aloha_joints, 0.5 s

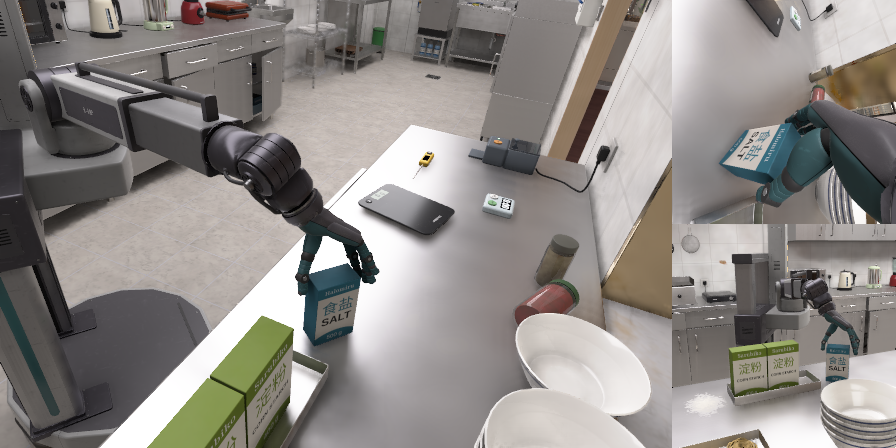R joints 72 96 198 26 -69 -81, 346 -701 116, -10 -33 -94, 100 -4 -9, 93, tips 15 -10 122, 21 103 119, 4 105 123, -13 105 119, -28 102 98. Torso joints 599. Camera 27 -1147 582, 48 69 -54, 85 -52 9
[1.260, 1.674, 0.198, 0.450, -1.210, -1.409, 1.00, 0.015, -0.010, 0.122, 0.021, 0.103, 0.119, 0.004, 0.105, 0.123, -0.013, 0.105, 0.119, -0.028, 0.102, 0.098, 0.599]

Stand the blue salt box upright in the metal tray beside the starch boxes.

[1.260, 1.670, 0.198, 0.451, -1.207, -1.413, 0.88, 0.015, 0.001, 0.122, 0.021, 0.094, 0.122, 0.004, 0.095, 0.123, -0.013, 0.095, 0.120, -0.028, 0.094, 0.103, 0.599]
